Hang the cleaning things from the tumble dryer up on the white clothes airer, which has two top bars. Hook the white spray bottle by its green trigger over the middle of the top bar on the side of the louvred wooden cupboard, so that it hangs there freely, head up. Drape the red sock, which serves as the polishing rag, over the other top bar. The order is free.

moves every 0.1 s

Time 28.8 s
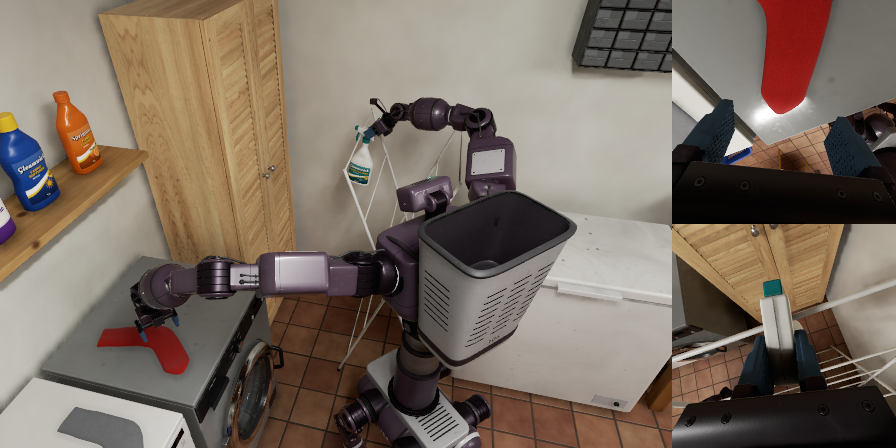C538 R535721686431567528540502592024e630676615 L358794484500600501580500560094e426705451

R500502499
R500503499
R500503499
R501498499500500501500
hold
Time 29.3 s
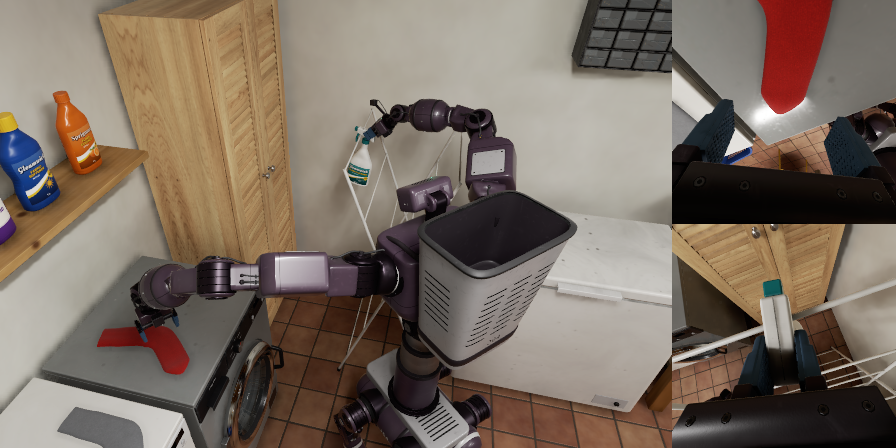C538 R535722686431566528540503592024e630677615 L358794484500600501580500560094e426705451

hold
hold
R501498499500500500500
hold
R501498499500500501500
hold
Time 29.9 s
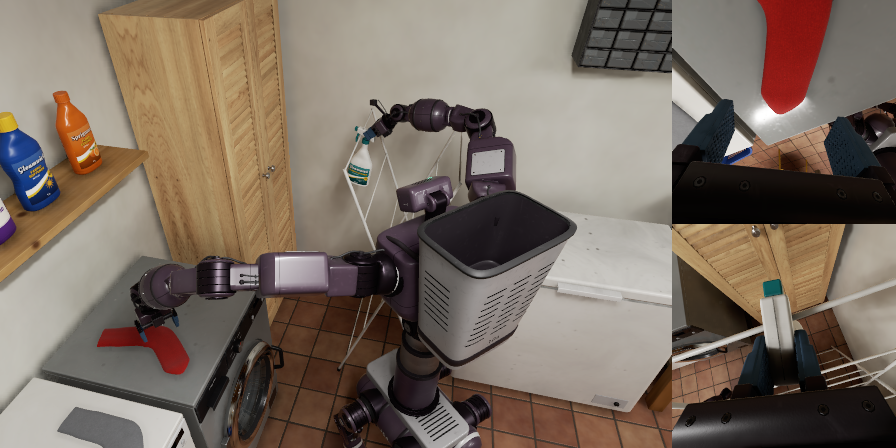C538 R535722686431566528540503592024e630677615 L358794484500600501580500560094e426705451

hold
hold
hold
R500499499500500500533
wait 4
R501501500
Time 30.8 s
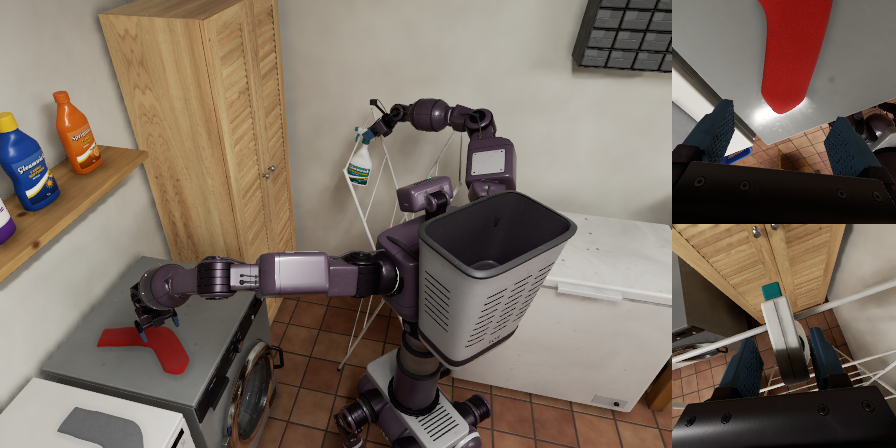C538 R535721686431566528540503592056e630677615 L358794484500600501580500560094e426705451

hold
hold
R506495498500500499500
R516487494
R530479490502499500500
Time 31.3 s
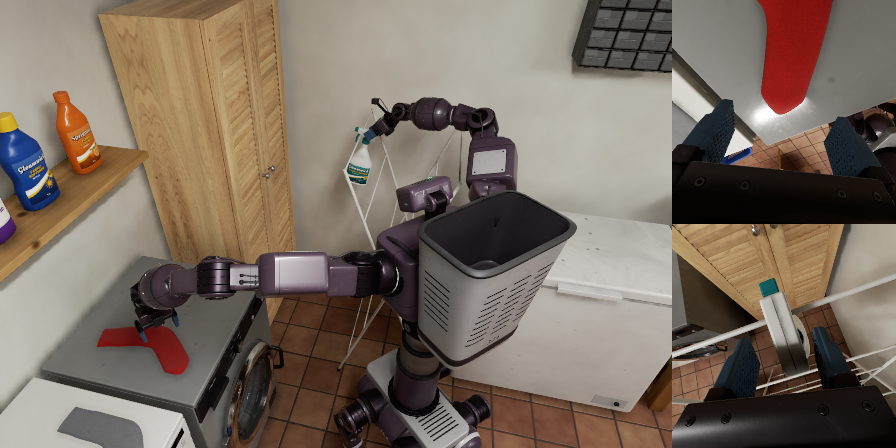C538 R538719685431567528540503592057e633675614 L358794484500600501580500560094e426705451

R543475486503499502500
R551473485503498503500
R555475485504497504500
R558479486505497505500
R560481486506496506500
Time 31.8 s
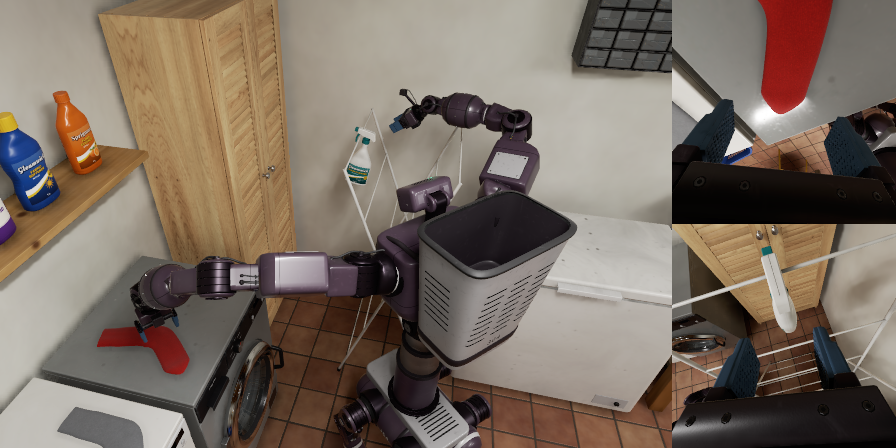C538 R565706677426560530537498593057e662674603 L358794484500600501580500560094e426705451

R561483486506496506500
R561485488506496506500
R561486490506497505500
R562487492507497505500
R563487493507497505500
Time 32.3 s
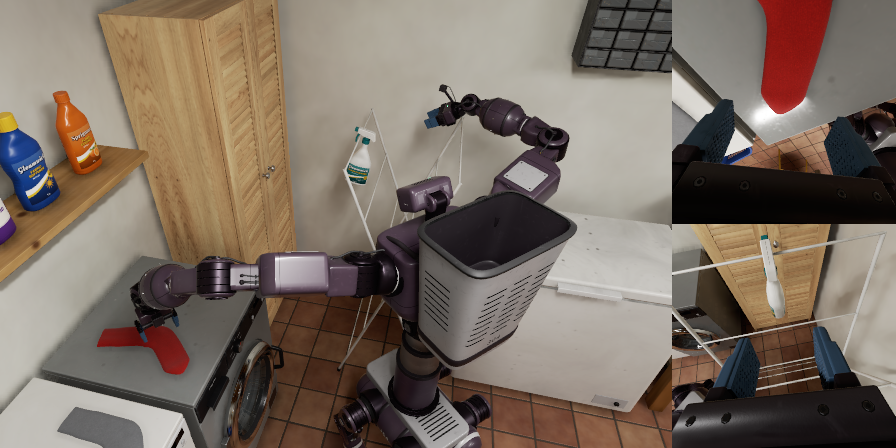C538 R598698671418548532531490594057e687683587 L358794484500600501580500560094e426705451

R564488495506498505500
R563488498506498504500
R562489500506499504500
R561489501505499504500e514511482
R559490502505499503500e510511488
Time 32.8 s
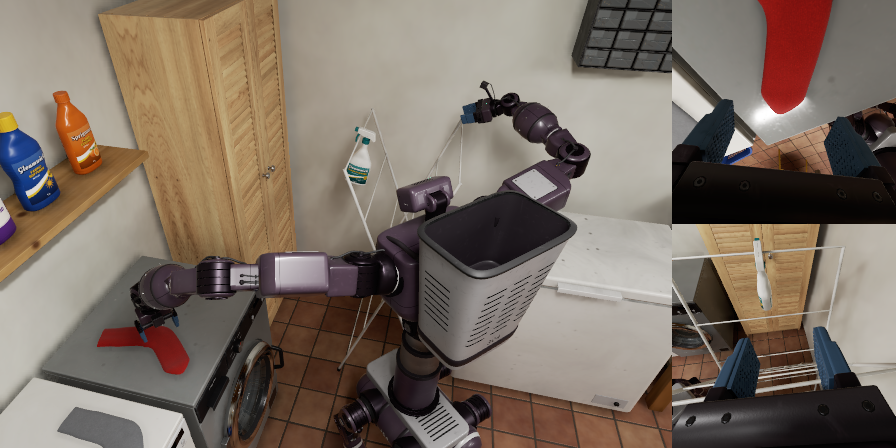C538 R632691670414538535530482594057e699690574 L358794484500600501580500560094e426705451

R551491503504499502500
R540495504503500501500
R525497503502500501500
R510498501
hold
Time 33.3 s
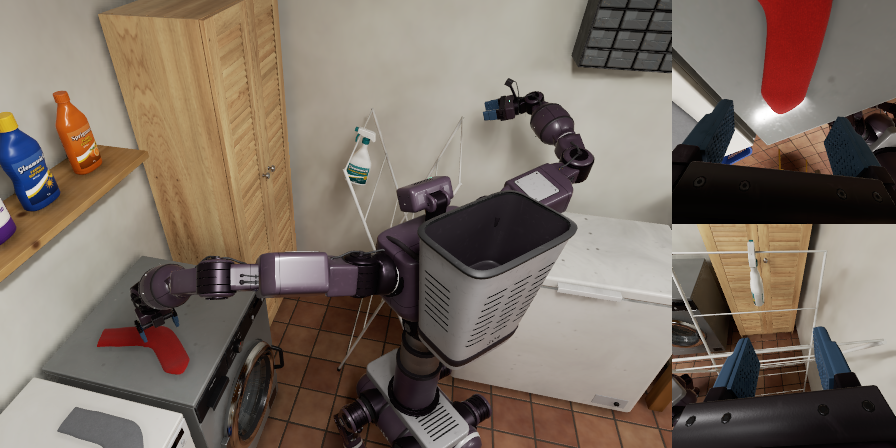C538 R650688672413533536530478593057e700692571 L358794484500600501580500560094e426705451

hold
hold
R500500500
hold
R500501501
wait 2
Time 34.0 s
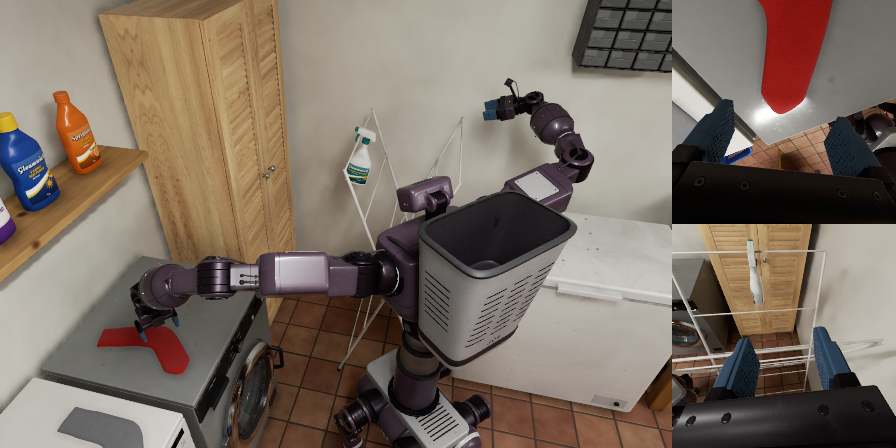C538 R650689672413533536530478593057e700692571 L358794484500600501580500560094e426705451

hold
hold
R500505500e500501499 L500505500e500508496
R499513501e498505499 L500513500e499519492
R499521502e497512500 L500521500499500499500e499528490
R498526503e497516500 L500526501e498531492
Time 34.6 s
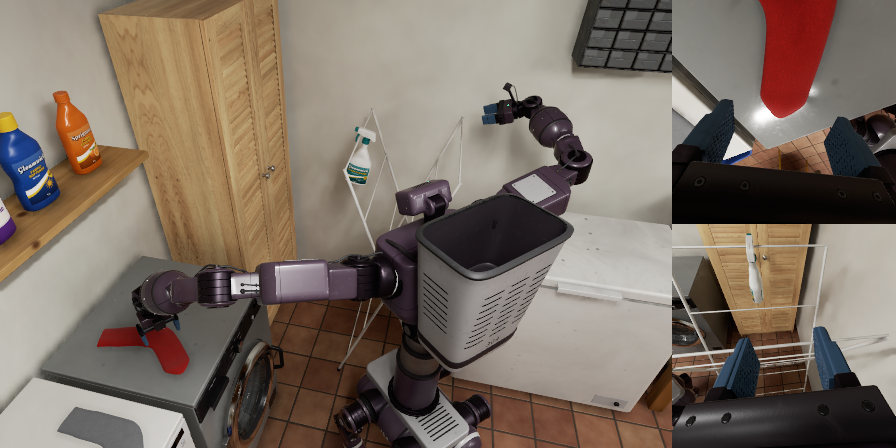C538 R650694672413534536530479593057e700694571 L358799484500600500580500560094e426712449

R498527502500500500500e497515500 L500528500e498529494
R499526501499500499500e496515500 L500526499500500500500e498526496
R500523501e496516500 L500523500e498523497
R499522501e496515500 L500522501e498520498
R499521501e495514499 L500521500e498518499
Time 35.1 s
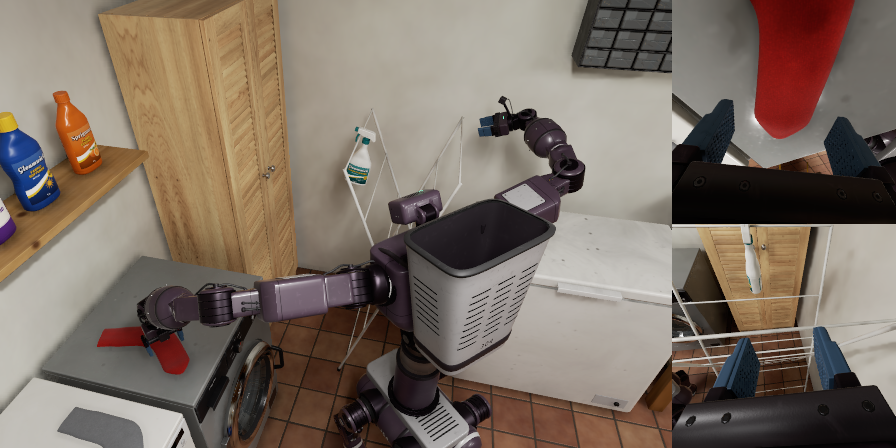C538 R649708673413535535530479593057e698703571 L358813484501600499580500560094e424726447

R500520500e495513499 L500519499e498517499
R500518499e494512498 L500519500e498516500
R501518499e493511497 L500518500e498514501
R502516498e492511497 L500516501e498511501
R502509497501500501500e492510496 L500509501501500501500e499506501
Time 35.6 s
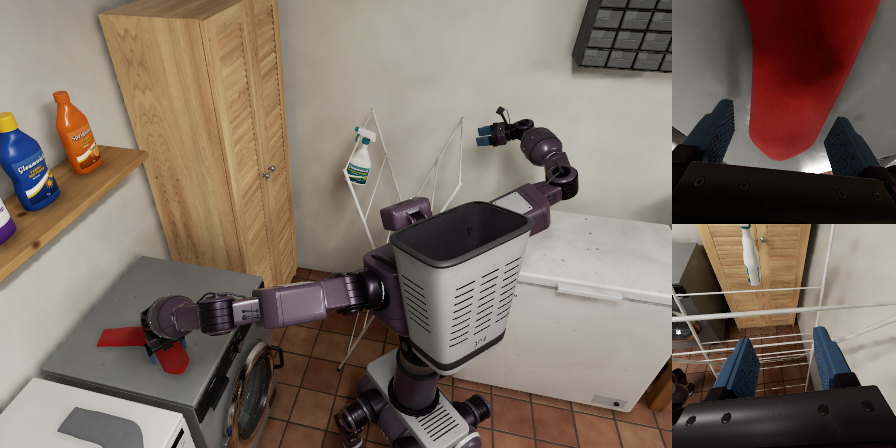C538 R650718673413535536530479593057e694709570 L358824484500600499580500560094e423734447

R502501496502500501500e495504495 L500502501e501501499
R502497496 L500497500
L500498499501500500500
hold
hold
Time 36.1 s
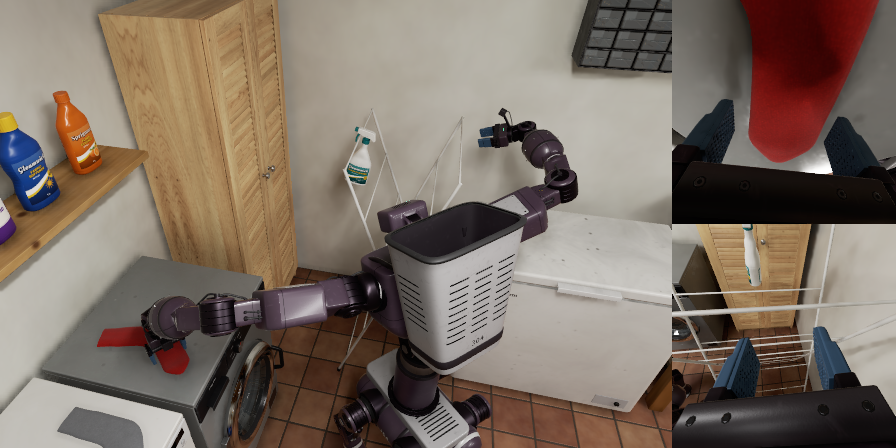C538 R651718671413533536530478593057e693710569 L358823484499600501580500560094e423734446

hold
L501501500
L502503500
L502506501
L501506501
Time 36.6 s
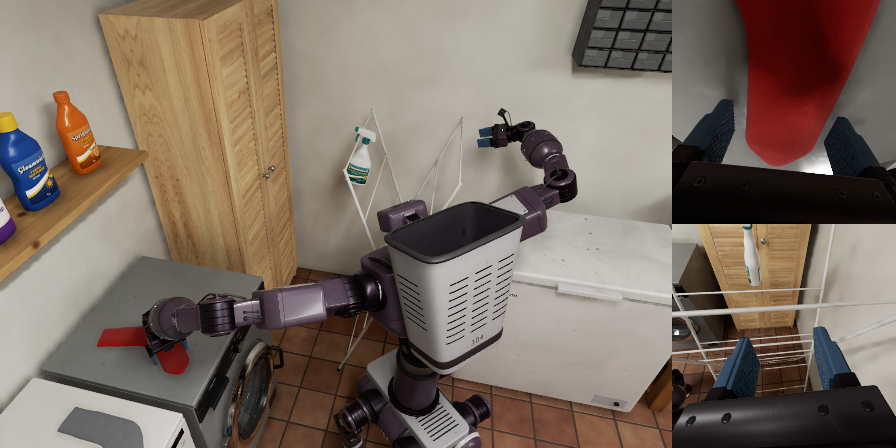C538 R650718672413534536530478593057e693710569 L358825484500600501580500560094e423735446

L501505501
L502505501
L502505501
L501505501
L501505501
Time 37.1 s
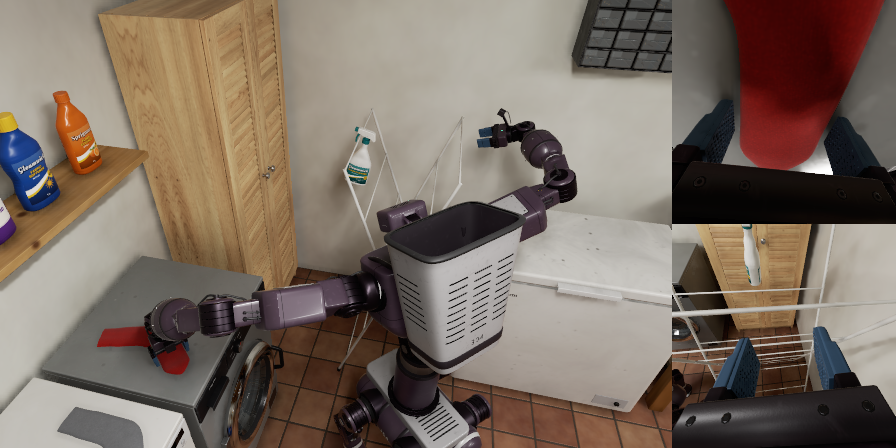C538 R650719672413534536530478593057e693710569 L359828485500600501580500560094e423736447

L501506500
L500506500
L500506500
L500506500
R500500500 L500500500
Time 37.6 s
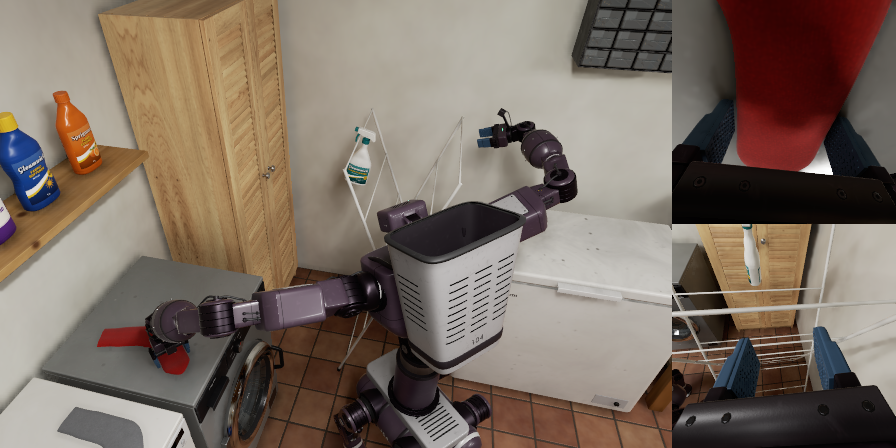C538 R651718672413533536530478593057e693710569 L359830485500600501580500560093e422737447

hold
hold
hold
hold
hold
L500500500500500500460
